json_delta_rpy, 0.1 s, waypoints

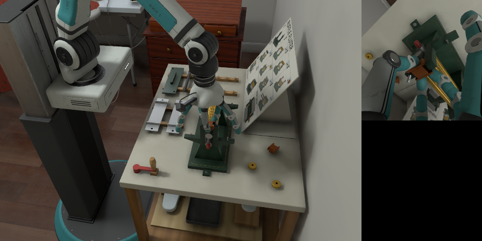R 525 -148 171, 9 -4 -100, -1 100 -4, 24, tips 0 -21 146, 89 -29 145, 11 15 146, -12 15 145, -89 -29 145. Base. Camera 614 -864 835, -18 72 -67, 98 20 -5

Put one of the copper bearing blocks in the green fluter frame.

{"arm": {"position": {"x": 1.3, "y": -1.7, "z": -4.2}, "rotation": {"roll": 4.9, "pitch": -0.5, "yaw": 0.0}, "grip": 0.06, "thumb": {"thumb_x": 0.0, "thumb_y": 16.7, "thumb_z": -9.7}, "index": {"index_x": 0.1, "index_y": -0.1, "index_z": -0.1}, "middle": {"middle_x": 1.9, "middle_y": -12.1, "middle_z": -4.7}, "ring": {"ring_x": -1.8, "ring_y": -11.2, "ring_z": -4.4}, "little": {"little_x": -0.1, "little_y": 0.0, "little_z": -0.1}}, "base": {"forward": 0.4, "left": 0.3, "turn_left": 0.0}}
